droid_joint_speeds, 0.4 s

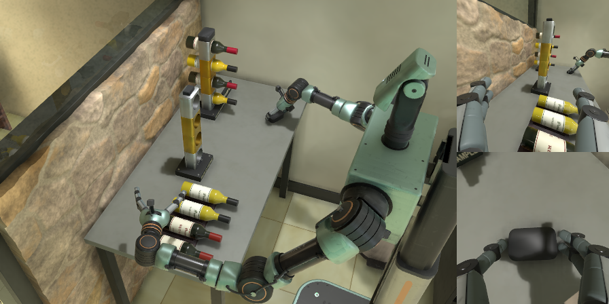R joints 17 42 68 33 -60 103, 576 -597 29, 45 -21 -87, -43 -90 0, 83, tips 0 -51 145, 12 50 147, -12 49 146. L joints 35 19 61 97 -76 10, 679 191 233, 41 -90 -12, -91 -41 0, 126, tips 0 75 145, 12 -74 147, -12 -74 147. Torso joints 690. Base. Camera 69 933 1327, 32 -64 -70, -90 -44 0

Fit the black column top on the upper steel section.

[0.01, -0.02, -0.03, -0.01, 0.02, -0.01, 0.52, 0.000, 0.012, 0.002, 0.000, -0.019, 0.000, 0.000, -0.012, 0.000, 0.00, 0.00, 0.00, 0.00, 0.00, 0.00, 0.00, 0.000, 0.000, 0.000, 0.000, 0.000, 0.000, 0.000, 0.000, 0.000, 0.000, 0.000, 0.000, 0.000]
